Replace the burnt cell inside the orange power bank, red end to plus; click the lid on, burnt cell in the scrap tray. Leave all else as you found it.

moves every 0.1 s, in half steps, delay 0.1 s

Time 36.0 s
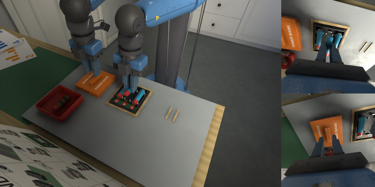C548 R457609372500600500588500453027e474547451 L491612355496600491589499454016e555545410

hold
R500518500 L500514500499502502500
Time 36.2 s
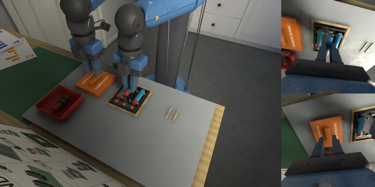C548 R457609372500600500588500453027e474547451 L491612355496600491589499454016e555545410

R502536501 L500524503
R502536501 L503520507
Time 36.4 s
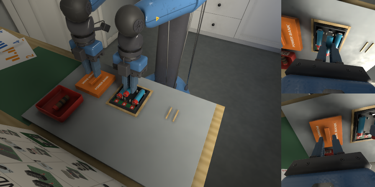C548 R457611372500600500588500453027e474547450 L491614355496600491588500453016e555545410

R500528500 L503510507
R500516500 L502504504501500498500
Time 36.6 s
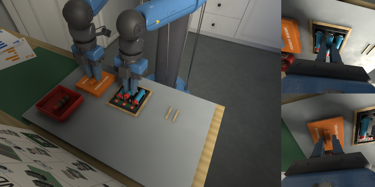C548 R458615372500600500588500453027e474547450 L491616356495599491588500453016e555545410

R500504500500500500473 L502502501505500496500
L500502500508500496500
